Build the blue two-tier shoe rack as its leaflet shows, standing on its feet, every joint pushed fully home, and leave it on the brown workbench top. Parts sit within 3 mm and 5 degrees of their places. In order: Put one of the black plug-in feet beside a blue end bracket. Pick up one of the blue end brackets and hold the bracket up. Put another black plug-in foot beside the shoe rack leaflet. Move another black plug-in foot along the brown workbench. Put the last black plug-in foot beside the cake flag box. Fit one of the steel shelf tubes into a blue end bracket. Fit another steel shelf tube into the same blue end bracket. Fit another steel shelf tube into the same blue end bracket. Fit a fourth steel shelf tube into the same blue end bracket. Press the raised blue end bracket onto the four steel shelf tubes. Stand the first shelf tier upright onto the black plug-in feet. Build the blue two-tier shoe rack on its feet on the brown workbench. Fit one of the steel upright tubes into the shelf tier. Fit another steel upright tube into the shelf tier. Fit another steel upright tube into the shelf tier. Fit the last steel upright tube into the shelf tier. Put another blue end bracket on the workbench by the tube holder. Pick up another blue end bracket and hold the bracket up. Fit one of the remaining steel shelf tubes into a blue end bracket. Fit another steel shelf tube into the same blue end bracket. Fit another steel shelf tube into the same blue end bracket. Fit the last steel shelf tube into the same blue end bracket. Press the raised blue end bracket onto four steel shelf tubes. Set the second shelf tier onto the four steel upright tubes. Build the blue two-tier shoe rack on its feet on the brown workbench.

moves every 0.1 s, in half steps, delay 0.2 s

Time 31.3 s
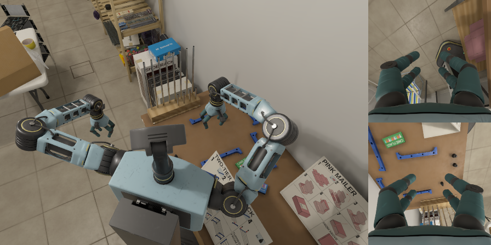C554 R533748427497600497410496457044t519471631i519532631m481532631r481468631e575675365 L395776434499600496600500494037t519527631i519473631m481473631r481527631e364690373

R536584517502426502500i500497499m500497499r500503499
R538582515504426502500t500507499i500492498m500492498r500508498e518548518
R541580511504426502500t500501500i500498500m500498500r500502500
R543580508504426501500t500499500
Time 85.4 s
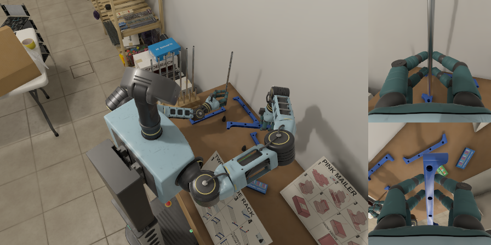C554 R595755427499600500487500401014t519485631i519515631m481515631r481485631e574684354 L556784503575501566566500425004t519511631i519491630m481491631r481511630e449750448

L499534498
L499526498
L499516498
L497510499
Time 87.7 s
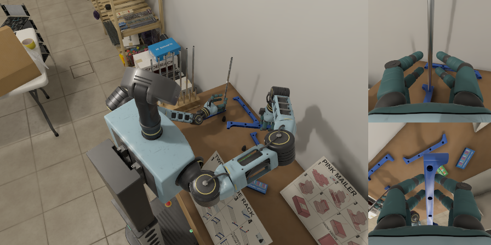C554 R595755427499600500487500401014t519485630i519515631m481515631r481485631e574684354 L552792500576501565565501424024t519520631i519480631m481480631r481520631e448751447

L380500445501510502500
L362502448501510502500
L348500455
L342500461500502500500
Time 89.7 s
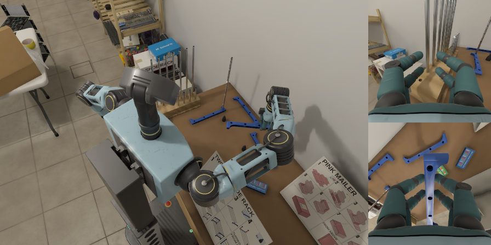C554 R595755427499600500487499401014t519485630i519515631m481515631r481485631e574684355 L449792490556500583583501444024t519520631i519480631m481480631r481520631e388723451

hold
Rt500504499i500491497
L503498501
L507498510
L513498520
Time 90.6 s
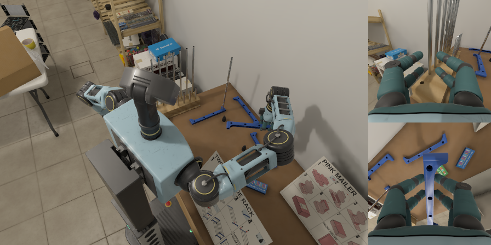C554 R595755427499600500487500401014t519485631i519515631m481515631r481485631e574684355 L451793494556500583583501444024t519520631i519480631m481480631r481520631e389724451

L518498527
L512498517
hold
hold
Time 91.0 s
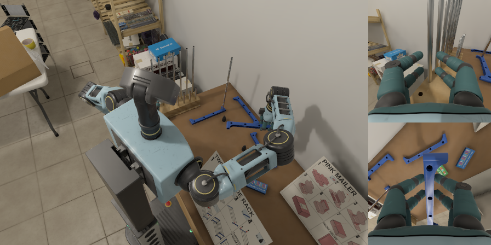C554 R595755427499600500487499401014t519485631i519515631m481515631r481485631e574684355 L455793500556500583583501444024t519520631i519480631m481480631r481520631e390725452

hold
hold
Lt500495500i500505500m500506500r500496500
L501496497
Lt500495500m500506500r500496500
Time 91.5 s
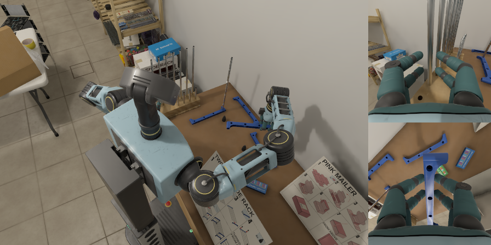C554 R595755427499600500487500401014t519485631i519515631m481515631r481485631e574684355 L455793501556500583583501444022t519519631i519481631m481481631r481519631e390725452

Lt500495500i500505500m500506500r500496500
Lt500495500i500505500m500506500r500496500
Lt500495500m500506500r500496500
Lt500495500i500505500m500501499r500496500
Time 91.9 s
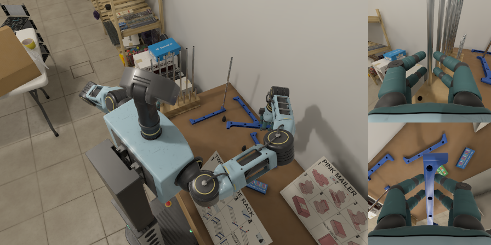C554 R595755427499600500487499401014t519485631i519515631m481515631r481485631e574684355 L455793501556500583583501444009t519512631i519487631m481488631r481514631e390725452

Lt500501500i500501500r500496500
Li500500499m500501499r500498500
Lt500494498i500508497m500510497r500494498
Lt500488495i500515493m500517493r500487493
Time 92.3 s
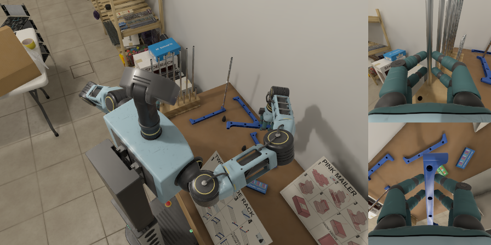C554 R595755427499600500487500401014t519485631i519515631m481515631r481485631e574684355 L455793501556500583583501444008t519512631i519488631m481488631r481512631e390725452

Lt500485493i500520490m500522489r500481490
L498492496m500521490
L500484496t500487495
L501466497
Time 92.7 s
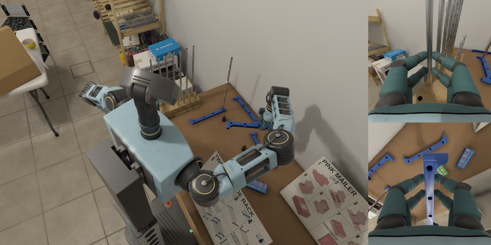C554 R594755427499600500487499401014t519485631i519515631m481515631r481485631e574684355 L455792501556500583583501444004t519510630i519489631m481490631r481510630e390724452

L501446497499500498500
L501428493
L506416484499504498500
L519418474498510496500
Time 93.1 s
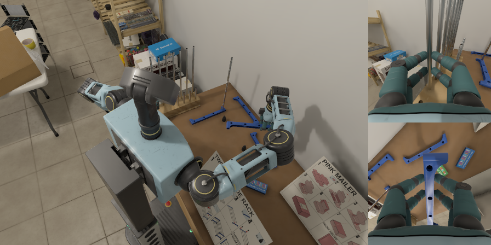C554 R594755427499600500487499401014t519485631i519515631m481515631r481485631e574684355 L455785501556500583583500444004t519510631i519490631m481490631r481510630e389718456

L540430461500520496500t500487494i500519491m500521489r500484492
L565452453499528494500
L587472449501534493500
L608490453499536494500
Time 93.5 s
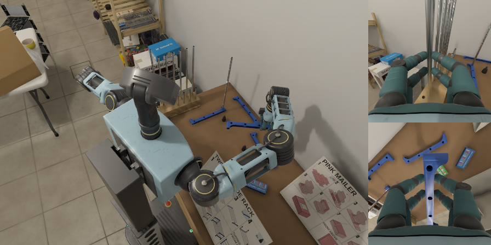C554 R595755427499600500487499401014t519485631i519515631m481515631r481485631e574684355 L461774496562500578578498438004t519509631i519489631m481490631r481510630e390708461

L623502462500536496500
L635506475501534497500
L639508484502532499500
L642510491503530501500
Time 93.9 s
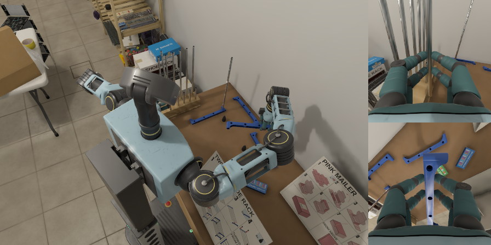C554 R594755427499600500487499401014t519485631i519515631m481515631r481485631e574684355 L480773489576498565565496424004t519509631i519489631m481490631r481510630e391715459

L643512497503528501500
L643514504501526502500
L644514510502522504500
L642514515500518504500
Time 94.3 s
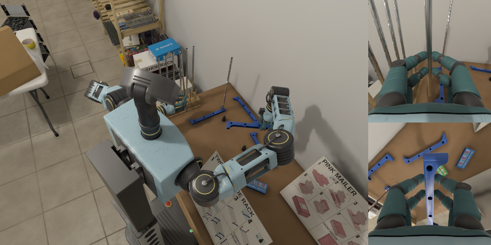C554 R595755427499600500487500401014t519485631i519515631m481515631r481485631e574684355 L506776489586497551551497414004t519509631i519489631m481490631r481510630e397729456

L641516520501514506500
L634516523501510506500
L624514525
L601512522500504504500
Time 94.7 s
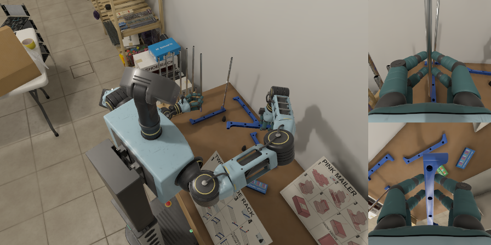C554 R595755427499600500487500401014t519485631i519515631m481515631r481485631e574684355 L528779492589498545545499411004t519509631i519489631m481490631r481510630e412740455

L575510518500502504500
L548508510
hold
L510502502501500502500
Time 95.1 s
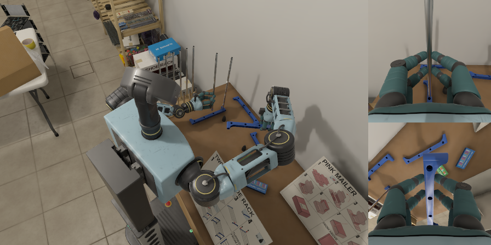C554 R595755427499600500487500401014t519485631i519515631m481515631r481485631e574684354 L540780495590499544544500410004t519509631i519489631m481490631r481510630e424745455

hold
hold
hold
L501506497i500520490m500521488
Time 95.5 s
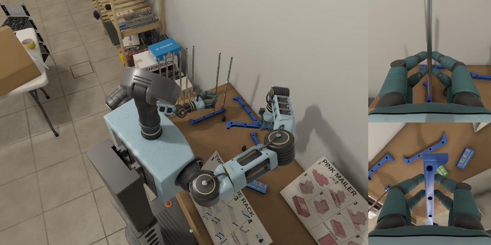C554 R595755427499600500487500401014t519485631i519515631m481515631r481485631e574684354 L541781496590500544544500410004t519509631i519489631m481490631r481510630e425745455

L501512497501500502500
L501524497503500501500
L502534499503500503500
L500542500
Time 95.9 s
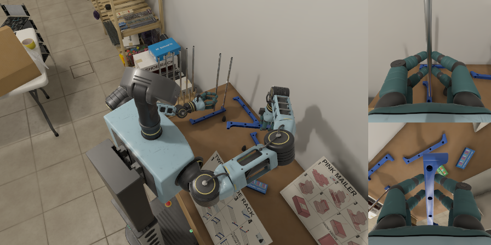C554 R595755427499600500487500401014t519485631i519515631m481515631r481485631e574684354 L541783496590500544544501410004t519509631i519489631m481491631r481511630e427745455

L502542499503500503500
L499536498
L499526498
L499516498
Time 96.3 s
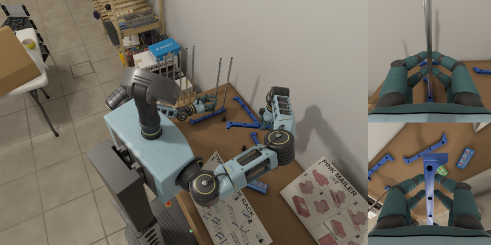C554 R595755427499600500487500401014t519485631i519515631m481515631r481485631e574684354 L541790496590500544544503410004t519509631i519489631m481491631r481511630e431746454

L499512498
L498512496m500520489r500484493
L499512498
hold
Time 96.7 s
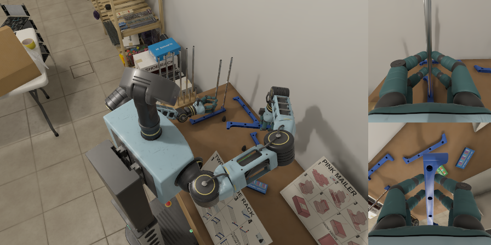C554 R594755426499600500487500401014t519485631i519515631m481515631r481485631e574684355 L542790496590500544544503410004t519509631i519489631m481491631r481511630e432747454

hold
hold
L497508497
L497506497
L497498499
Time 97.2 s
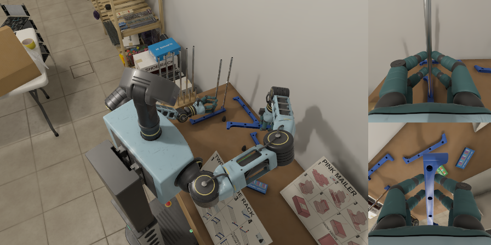C554 R594755426499600500487500401014t519485631i519515631m481515631r481485631e574684355 L542791496590500544544503410004t519509631i519489631m481491631r481511630e432747454

L497490499
L497476497
L497464497
L496454495
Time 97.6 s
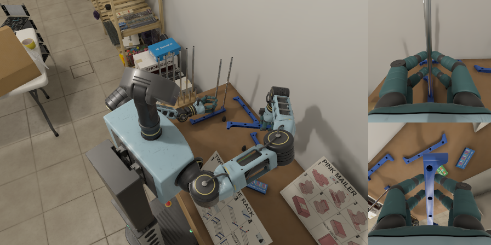C554 R595755427499600500487499401014t519485631i519515631m481515631r481485631e574684355 L542790496590501544544503410004t519509631i519489631m481491631r481511631e431747454

L496454495
L496460495
L497470497
L499482498
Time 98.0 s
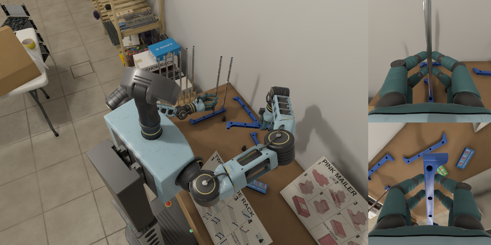C554 R595755427499600500487500401014t519485631i519515631m481515631r481485631e574684354 L541783496590501544544503410004t519509631i519489631m481491631r481511631e426746455

L499490498
hold
hold
hold
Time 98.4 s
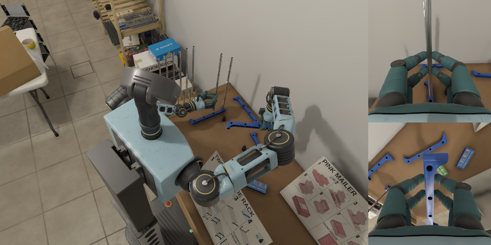C554 R595755427499600500487500401014t519485631i519515631m481515631r481485631e574684354 L541781496590501544544503410004t519509631i519489631m481491631r481511631e425745455

L499506498
L499514498
L501526497
L501536497
L501544497
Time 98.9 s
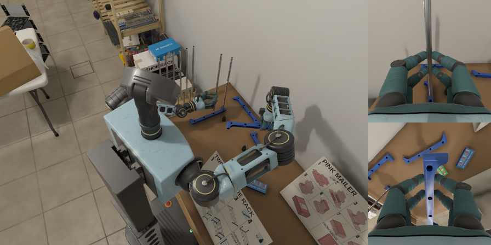C554 R595755427499600500487500401014t519485631i519515631m481515631r481485631e574684354 L541782496590501544544503410004t519509631i519489631m481491631r481511631e427746455

L501544497498500501500
L501538497
L500528496
L499518498
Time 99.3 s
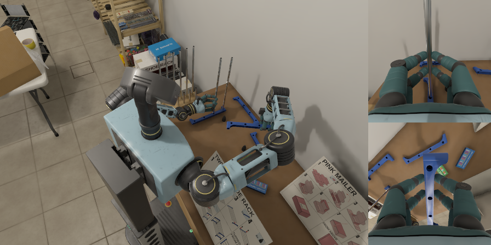C554 R595755427499600500487500401014t519485631i519515631m481515631r481485631e574684354 L541790496590501544544503410004t519509631i519489631m481491631r481511631e431747454

L497518497
hold
hold
Li500519491m500520490r500482491
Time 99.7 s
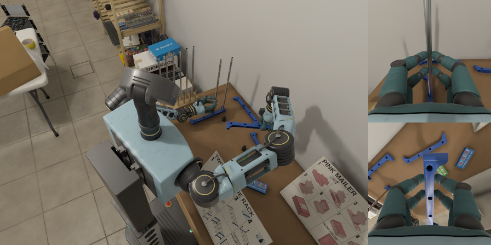C554 R594755426500600500487500401014t519485631i519515631m481515631r481485631e574684355 L541791496590500544544503410004t519509631i519489631m481491631r481511631e432747454

hold
hold
hold
L497512497
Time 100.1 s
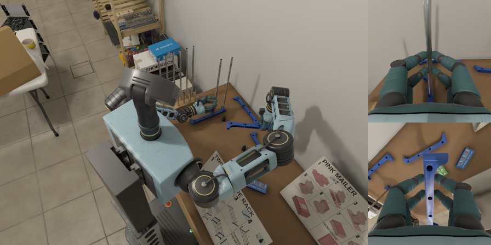C554 R594755426499600500487500401014t519485631i519515631m481515631r481485631e574684355 L542791496590500544544502410004t519509631i519489631m481491631r481511630e433747454

L497510497500500504500
L497502497
L497494497
L497480497
L495468498
L495454498
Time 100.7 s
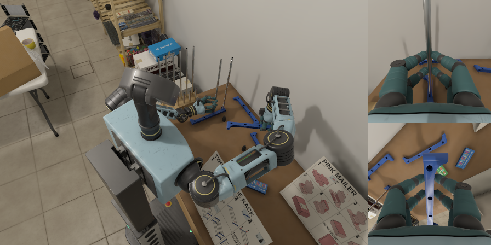C554 R595755427499600500487500401014t519485631i519515631m481515631r481485631e574684355 L542790496590501544544503410004t519509631i519489631m481491631r481511630e431747454

L496454495
L496460495
L498470496
L498482496
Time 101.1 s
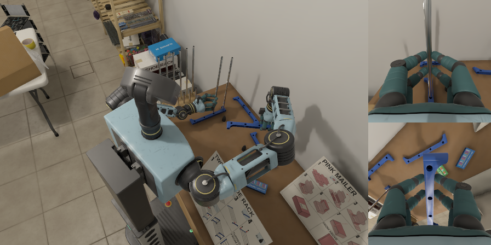C554 R595755427499600500487500401014t519485631i519515631m481515631r481485631e574684354 L541784496590502544544503410004t519509631i519489631m481491631r481511630e426746455

L499490498
hold
hold
hold
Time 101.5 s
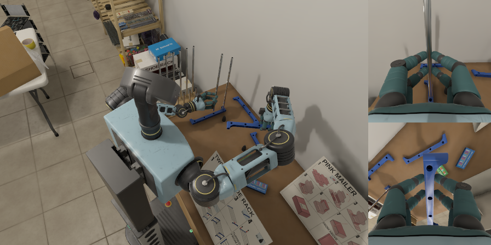C554 R595755427499600500487499401014t519485631i519515631m481515631r481485631e574684354 L541782496590502544544503410004t519509631i519489631m481491631r481511630e425746455

L499504498
L499514498
L501526497499500498500
L501536497
L503540497
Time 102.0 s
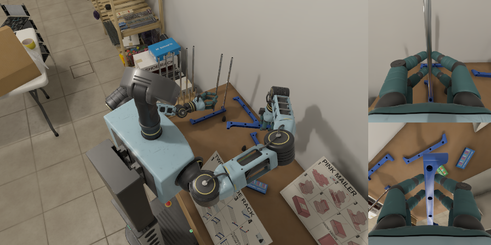C554 R595755427499600500487500401014t519485631i519515631m481515631r481485631e574684354 L541783496590502544544503410004t519509631i519489631m481491631r481511630e426746455

L503542497
L501536497
L499528498
L499518498
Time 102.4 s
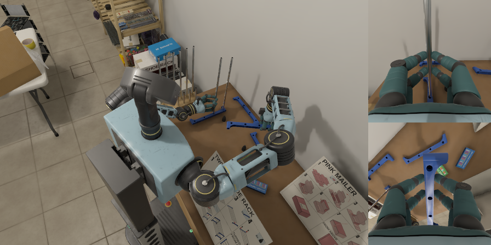C554 R595755427499600500487500401014t519485631i519515631m481515631r481485631e574684354 L542789496590501544544502410004t519509631i519489631m481491631r481511630e431747454

L497518497499500503500
hold
hold
hold
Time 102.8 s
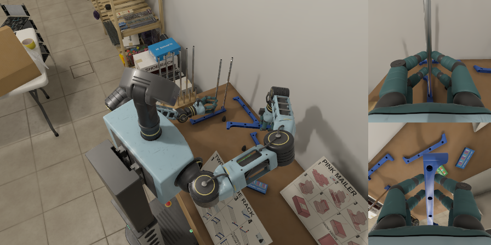C554 R594755426500600500487500401014t519485631i519515631m481515631r481485631e574684355 L542791496590500544544503410004t519509631i519489631m481491631r481511630e432747454

L497514499
L497510497
L497504497
L497494497
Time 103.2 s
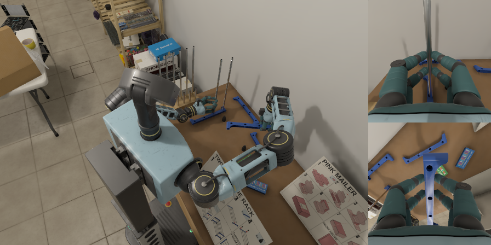C554 R594755426499600500487500401014t519485631i519515631m481515631r481485631e574684355 L542791496590500544544503410004t519509631i519489631m481491631r481511630e432747454

L497482497
L497468497
L497456497
L494452496
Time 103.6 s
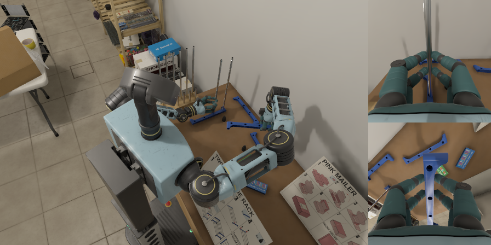C554 R595755427499600499487499401014t519485631i519515631m481515631r481485631e574684355 L542789496590502544544502410004t519509631i519489631m481491631r481511630e430747454

L496460495
L497470497
L499482498e497494508
L499490498
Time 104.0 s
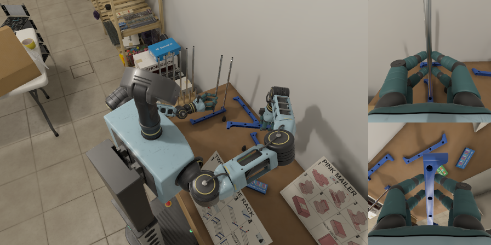C554 R595755427499600500487500401014t519485631i519515631m481515631r481485631e574684354 L541783495590502544544502410004t519509631i519489631m481491631r481511630e426746454

hold
hold
hold
L499504498502500499500
